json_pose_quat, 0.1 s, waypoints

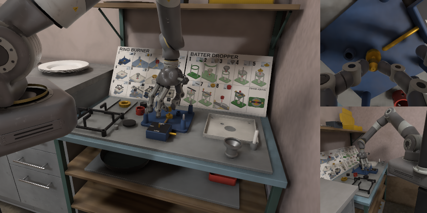R 608 66 858, 0 0 -100, -99 14 0, 11, tips 0 -19 175, 30 77 180, 0 16 177, -30 77 180. Base. Camera -9 -561 1231, 61 68 -39, 75 -66 2
{"arm": {"position": [0.608, 0.066, 0.858], "rotation": [0.000, -0.656, 0.755, 0.000], "gripper": 0.011, "thumb": [0.000, -0.019, 0.175], "index": [0.030, 0.077, 0.180], "middle": [0.000, 0.016, 0.177], "ring": [-0.030, 0.077, 0.180]}, "base": [0.000, 0.000, 0.000]}

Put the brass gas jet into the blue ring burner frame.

{"arm": {"position": [0.608, 0.067, 0.859], "gripper": 0.000, "thumb": [0.000, 0.002, 0.165], "middle": [0.000, -0.019, 0.159]}, "base": [0.000, 0.000, 0.001]}
